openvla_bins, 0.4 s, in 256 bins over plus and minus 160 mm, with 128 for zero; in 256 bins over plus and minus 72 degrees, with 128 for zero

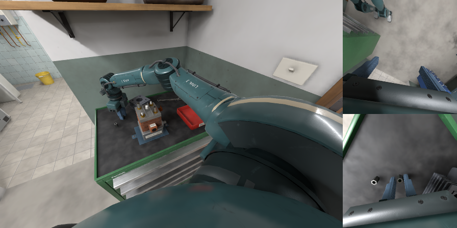R -274 9 648, 0 74 67, 17 -66 73, 22. L -521 245 8, 0 75 67, -70 48 -53, 110. Base. Head -46 42. Camera 463, 0 -74 -67

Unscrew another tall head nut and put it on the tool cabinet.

140 99 95 128 141 140 51 128 128 128 128 128 128 255 128 128 128 128 128
